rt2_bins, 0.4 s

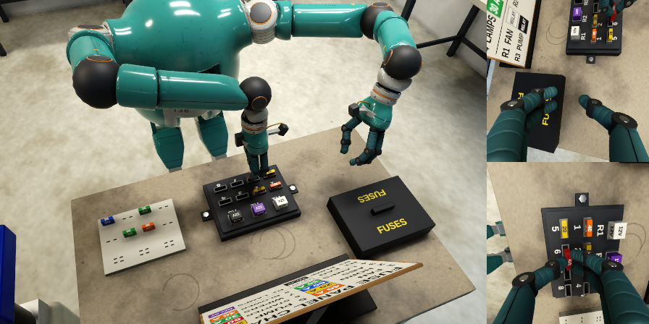R 455 71 85, 10 0 -99, 99 -1 10, 2, tips 0 -8 144, 12 11 146, -12 11 146. L 536 292 149, 21 -39 -90, -98 -5 -20, 32, tips 0 25 146, 12 -24 147, -12 -24 147. Base. Camera 948 -156 814, -57 23 -79, 35 94 1

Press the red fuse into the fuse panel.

0 127 128 117 130 122 117 255 128 128 128 128 128 127 128 127 128 128 128 128 128 128 128 190 128 128 128 128 128 128 128 128 128 128 128 128
